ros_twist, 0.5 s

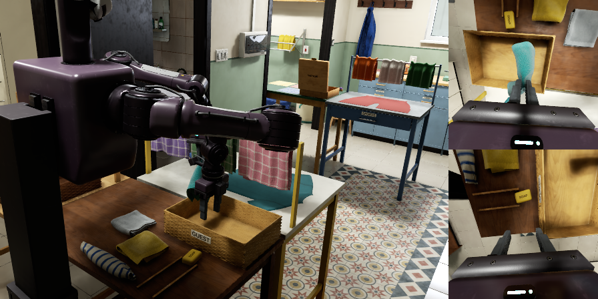R 355 -182 223, 0 6 -100, 100 2 1, 53. L 546 20 280, -3 -13 -99, -3 99 -13, 9. Base. Camera -494 -904 839, 74 58 -34, 63 -78 3

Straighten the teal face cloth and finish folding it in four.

right_twist: {linear: {x: 0.033, y: 0.018, z: 0.009}, angular: {x: 0.06, y: 0.00, z: 0.02}}
right_gripper: {position: 0.059}
left_twist: {linear: {x: -0.007, y: 0.040, z: 0.001}, angular: {x: -0.13, y: 0.05, z: 0.52}}
left_gripper: {position: 0.007}
cmd_vel: {linear: {x: 0.000, y: 0.000}, angular: {z: 0.000}}
